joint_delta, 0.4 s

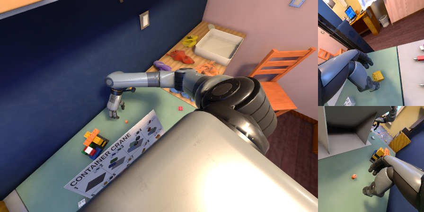R joints 41 37 -53 83 91 -71 -76, 515 -80 93, 1 1 -100, -38 92 0, 50, tips 17 13 124, 27 80 125, 6 80 125, -13 40 66. L joints -46 76 -7 121 90 -71 -128, 128 398 50, 1 0 -100, 70 71 0, 55, tips 17 -11 124, 27 -82 124, 6 -83 125, -13 -40 67. Torso joints 778. Base. Camera 101 -44 736, 38 -34 -86, -66 -75 0

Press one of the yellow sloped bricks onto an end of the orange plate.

R500501500501500500500501t500500500i500500500m500500500r500500500 L553469442458472497488487t500493500i500507500m500507500r500500500 B500500500
